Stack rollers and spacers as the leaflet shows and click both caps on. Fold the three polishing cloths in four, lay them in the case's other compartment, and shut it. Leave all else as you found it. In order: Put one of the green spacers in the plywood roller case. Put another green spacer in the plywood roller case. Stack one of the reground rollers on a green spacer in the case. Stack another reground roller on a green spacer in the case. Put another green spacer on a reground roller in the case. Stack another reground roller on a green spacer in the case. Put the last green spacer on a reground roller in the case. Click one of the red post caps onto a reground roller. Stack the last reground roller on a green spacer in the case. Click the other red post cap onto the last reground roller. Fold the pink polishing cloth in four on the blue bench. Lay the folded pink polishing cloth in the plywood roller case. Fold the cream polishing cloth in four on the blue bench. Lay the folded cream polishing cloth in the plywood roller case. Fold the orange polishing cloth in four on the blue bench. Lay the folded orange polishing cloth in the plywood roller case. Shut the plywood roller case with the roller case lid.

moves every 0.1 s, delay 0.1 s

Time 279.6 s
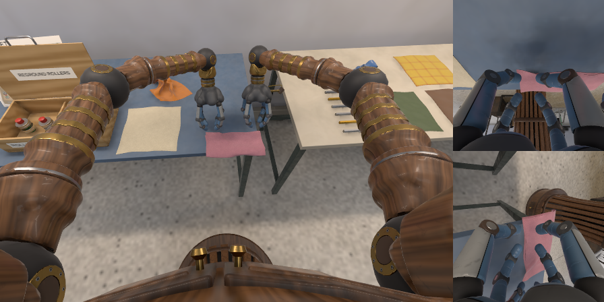C559 R534683400502588453433466434049t500465679i535500679m500534679r466500679e590591350 L481683397503588453567533566050t500535679i534500679m500465679r466500679e422586348

L499494500
R500499499
hold
hold
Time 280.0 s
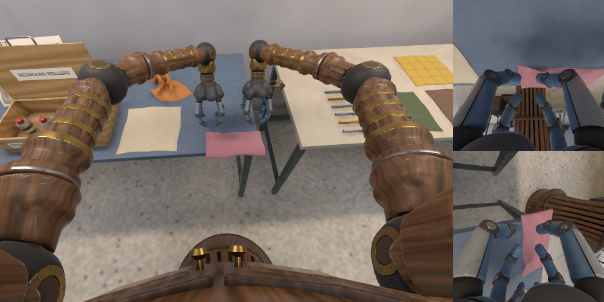C559 R534679401502588453433466434050t500465679i535500679m500535679r465500679e590588351 L481679398503588453567533566050t500535679i535500679m500465679r466500679e422584348

hold
hold
L500498498
hold
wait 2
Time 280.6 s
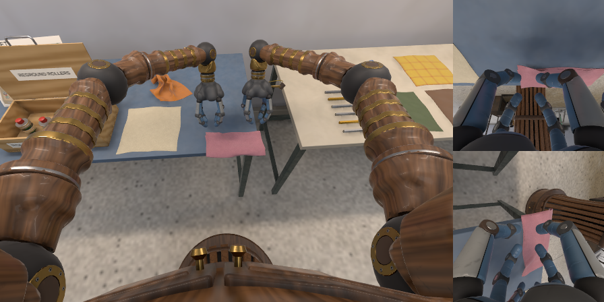C559 R534679401502588453433466434050t500465679i535500679m500535679r465500679e590588351 L482679398503588453567533566050t500535679i535500679m500465679r466500679e422584348

R500499498500502500500t500494500i506500500m500506500r494500500 L496499496t500505500i505500500m500495500r494500500
R502499496501504501500t500491500i509500500m500509500r491500500 L494498494502500500500t500510500i510500500m500490500r490500500
R503499495502507502500 L491497491504500500500
R505499495502510502500 L488496488504500500500
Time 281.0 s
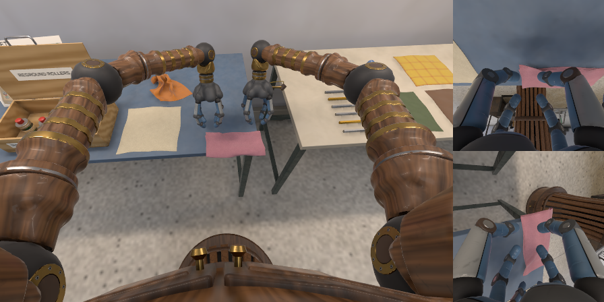C559 R535680401500589454430466437062t500458679i541500679m500540679r460500679e592588350 L480679396502589455567532567063t500542679i541500679m500459679r459500679e419584348

R506499494502512503500 L485496486505500500500
R507499492503514504500 L483495484506500500500
R507499492503515504500e528505486 L482495483507500501500
R507499492502515504500e526504486 L482495483507500501500
